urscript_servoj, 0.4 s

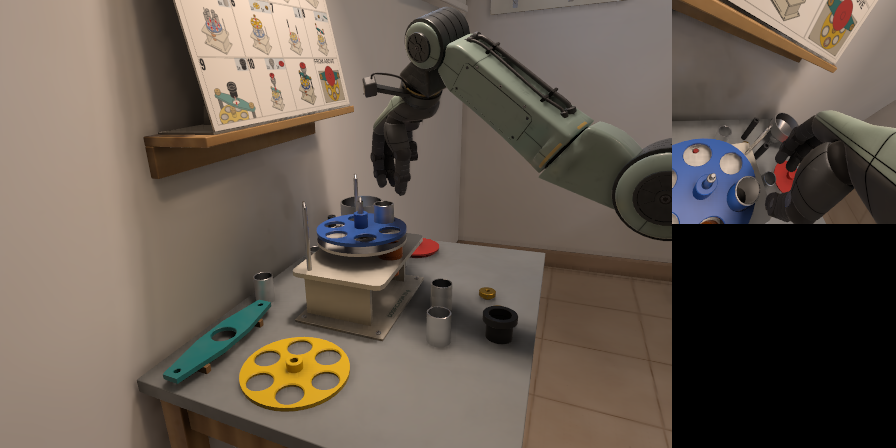R joints 32 17 111 -21 -95 27, 528 -348 206, 0 -1 -100, 39 -92 1, 41, tips 19 26 149, 31 86 150, 8 86 150, -14 49 79. Torso joints 657. Camera 500 439 397, 17 -93 -32, -99 -15 -6
servoj([0.5600, 0.3015, 1.9307, -0.3631, -1.6612, 0.4703])
rq_move(164)
set_thumb([0.019, 0.026, 0.149])
set_index([0.031, 0.086, 0.150])
set_middle([0.008, 0.086, 0.150])
set_ring([-0.014, 0.049, 0.079])
set_torso([0.657])

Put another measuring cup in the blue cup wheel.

servoj([0.7337, 0.2860, 1.7736, -0.1310, -1.4220, 0.1850])
rq_move(163)
set_ring([-0.014, 0.049, 0.080])
